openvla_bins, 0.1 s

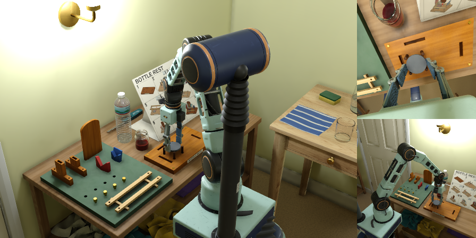R -22 101 1919, 0 85 53, 62 -42 66, 62. Base. Camera 1964, 0 -85 -53

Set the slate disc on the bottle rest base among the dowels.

128 133 131 128 128 128 98 128 128 128
